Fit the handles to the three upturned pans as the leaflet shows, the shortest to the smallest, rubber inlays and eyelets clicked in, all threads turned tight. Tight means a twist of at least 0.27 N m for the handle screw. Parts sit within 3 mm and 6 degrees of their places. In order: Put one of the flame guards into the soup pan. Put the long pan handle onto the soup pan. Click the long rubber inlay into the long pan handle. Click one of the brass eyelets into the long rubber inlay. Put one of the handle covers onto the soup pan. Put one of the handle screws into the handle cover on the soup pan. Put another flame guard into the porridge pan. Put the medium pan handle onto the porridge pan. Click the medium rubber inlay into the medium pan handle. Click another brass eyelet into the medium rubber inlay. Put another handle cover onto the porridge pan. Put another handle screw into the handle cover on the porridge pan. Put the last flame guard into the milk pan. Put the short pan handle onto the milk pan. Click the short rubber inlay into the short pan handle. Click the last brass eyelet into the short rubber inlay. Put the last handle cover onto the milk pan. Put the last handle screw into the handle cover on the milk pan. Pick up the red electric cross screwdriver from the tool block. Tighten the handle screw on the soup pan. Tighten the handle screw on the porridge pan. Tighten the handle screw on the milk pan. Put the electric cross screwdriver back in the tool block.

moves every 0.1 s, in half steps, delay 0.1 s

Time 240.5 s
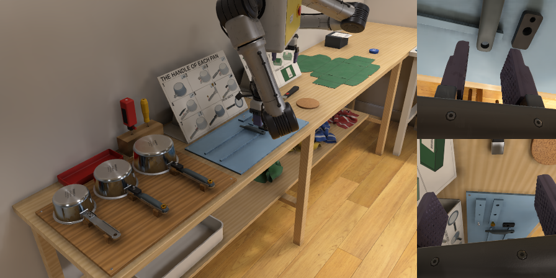C532 R587677721494599488591500458094e648615672 L547707621500600500562500578037e554661539

L467528525
L463536530
L471536525
L481530515
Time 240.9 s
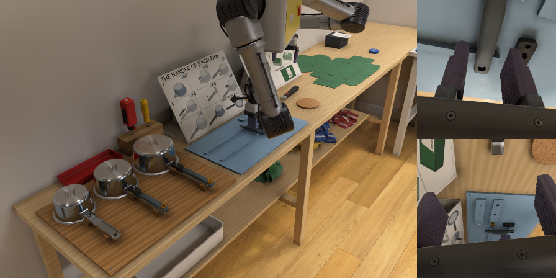C532 R587677721494599488591500458094e648615672 L541714626500600500562500578037e549664546

L492522506
L497516501
hold
hold
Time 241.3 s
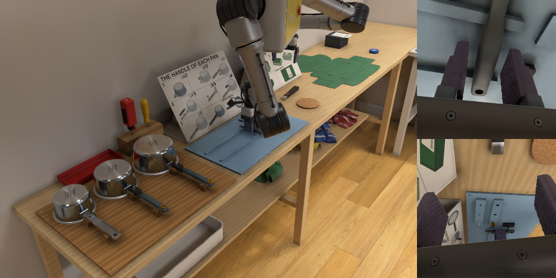C532 R586677721494599488591500458094e648615672 L539718628500600500562500578037e548664547

hold
L500500500500500500479
hold
hold
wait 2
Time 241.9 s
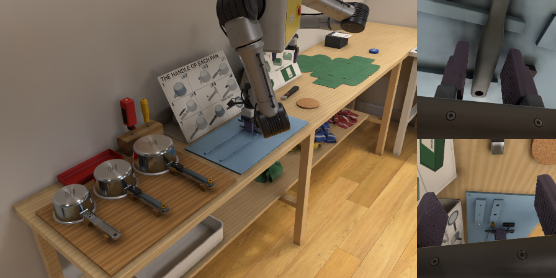C532 R587677721494599488591500458094e648615672 L539718628500600500562500578032e548664547

hold
hold
L500500500500500500495
hold
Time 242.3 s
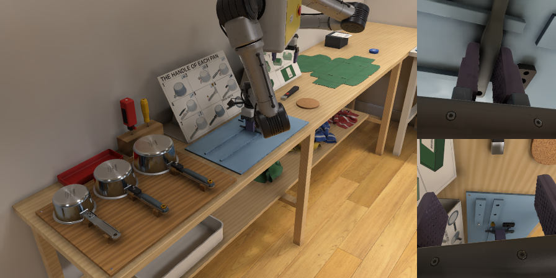C532 R587677721494599488591500458094e648615672 L539718628500600500562500578017e548664547

hold
L500484500500500500496
L498468499500500500508
L492454491
L482452478
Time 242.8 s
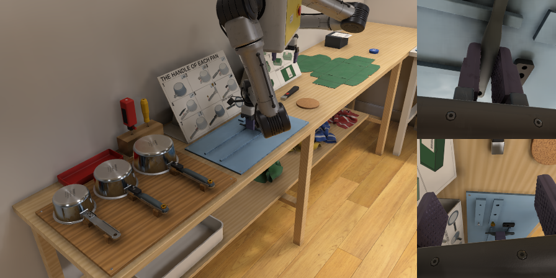C532 R587677721494599488591500458094e648615672 L539714627500600500562500578016e549664546

L460460452e480498458
L442472430e465496437
L431482418e458492426
L430490415
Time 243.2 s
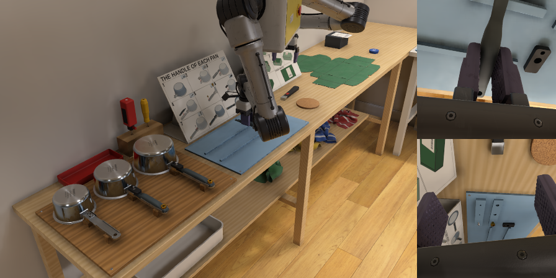C532 R587677721494599488591500458094e648615672 L532706619500600500562500578016e545664538

L429494417
L429496417
L429498417500502500500
L430498415
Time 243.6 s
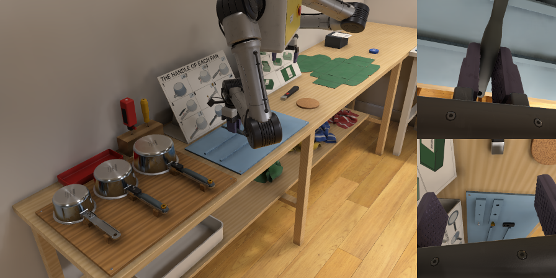C532 R587677721494599487591500458094e648615672 L515705599500600500562500578016e534658517

L428496415
L430496415
L430496415
L430498415
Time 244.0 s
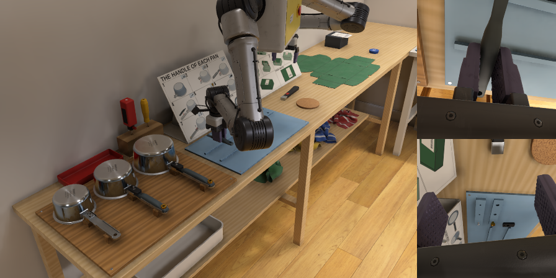C532 R587677721494599487591500458094e648615672 L502704583500600501563499578016e527652505

L430498415
L430496415498502499500
L430496415
L429496417
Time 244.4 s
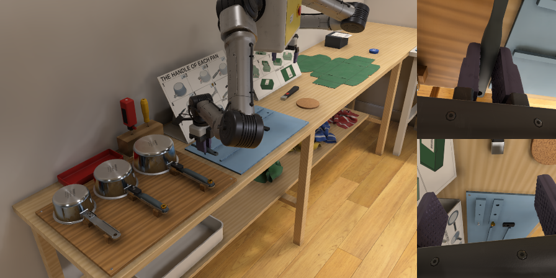C532 R587677721494599487591500458094e648615672 L485703563500600500564500577016e515636488

L429496417
L430496415
L430498415499502502500
L430498415
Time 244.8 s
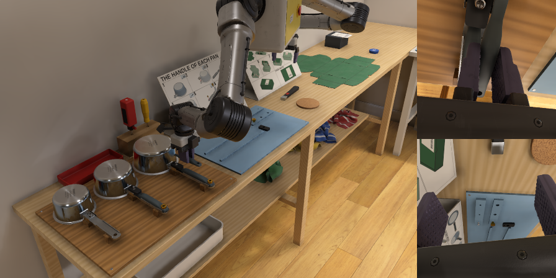C532 R587677721494599487591500458094e648615672 L472703547501600500564500577016e508625481

L430496415
L430496415
L429496417
L429496417
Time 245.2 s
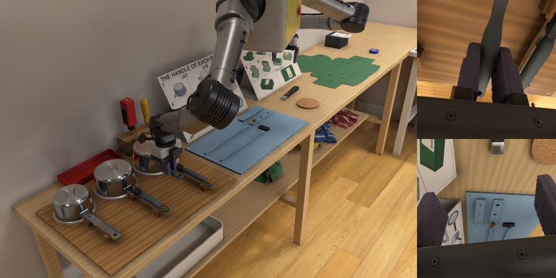C532 R587677721494599487591500458094e648615672 L455702527500600500564500577016e498609475

L430496415
L430496415500502500500
L430496415
L429496417
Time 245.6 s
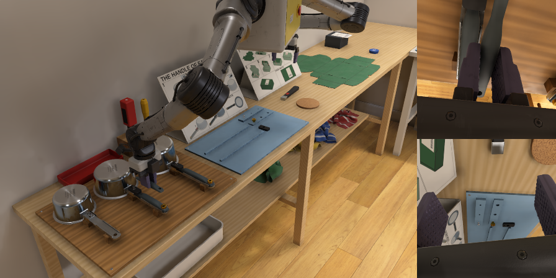C532 R587677721494599487591500458094e648615672 L443701512500600500565500576016e494604474

L432496416
L432498416
L430502415
L431508418499502502500
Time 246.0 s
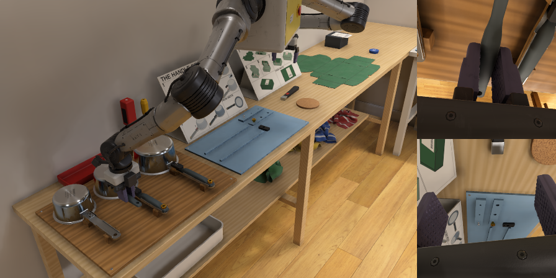C532 R587677721494599488591500458094e648615672 L428701494500600500565500576016e491605476

L442518430
L454528446
L473536471
L490540491498500499500
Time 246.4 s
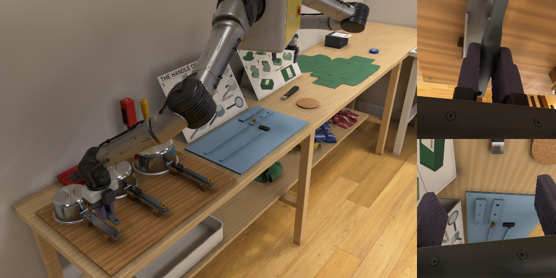C532 R587677721494599488591500458094e648615672 L414705478499600501566500575016e485618484

L500534500
L502522501
L500510500
hold
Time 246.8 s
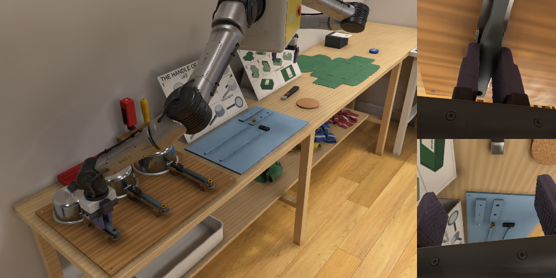C532 R587677721494599488591500458094e648615672 L414710477500600500566500575018e484622487

hold
L502500501500500500504
hold
hold
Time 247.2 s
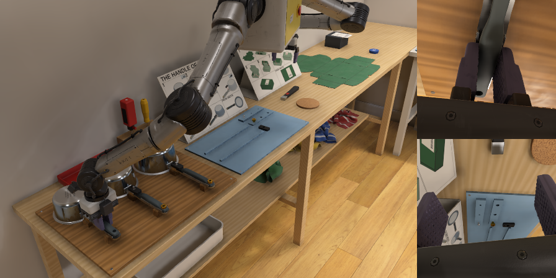C532 R587677721494599488591500458094e648615672 L414711477500600500566500575019e484622487

L498502499
L498504499500500500504
L500504500
L500504500
